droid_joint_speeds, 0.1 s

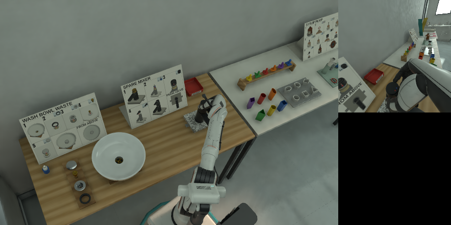R joints 54 -8 111 1 32 31, 469 -447 199, 60 3 -80, 5 -100 0, 34, tips 22 27 177, 22 102 178, 9 62 106, -14 57 94, -30 56 85. Torso joints 305. Base. Camera -216 595 1752, 40 -43 -81, -62 -78 11

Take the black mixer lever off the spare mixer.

[0.00, 0.00, 0.00, 0.00, 0.00, 0.00, 0.91, -0.001, 0.046, 0.000, 0.001, 0.031, 0.001, 0.000, 0.000, 0.000, 0.000, 0.000, 0.000, 0.000, 0.000, 0.000, 0.000, 0.000, 0.000, 0.00]
